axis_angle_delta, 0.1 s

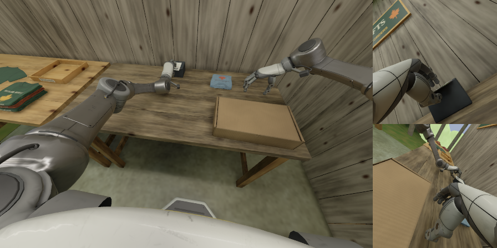R 721 -268 126, 1 5 -100, 18 98 5, 81, tips 11 2 133, 25 100 135, 7 100 135, -12 100 132. L 966 227 79, 86 0 -51, -51 0 -86, 26, tips 15 -30 134, 25 -71 135, 7 -72 135, -11 -43 72. Base. Head 9 52. Camera 132 10 534, 61 9 -79, 15 -99 0

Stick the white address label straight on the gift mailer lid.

right position: 0.0 0.0 0.0; thumb: 0.0 0.0 0.0; index: 0.0 0.0 0.0; middle: 0.0 0.0 0.0; ring: 0.0 0.0 0.0
left position: 0.0 0.0 0.0; gripper: 2.3; thumb: 0.0 -0.3 0.0; index: 0.0 0.2 0.0; middle: 0.0 0.1 0.0; ring: -0.1 0.0 0.0
base: 0.0 0.0 0.0
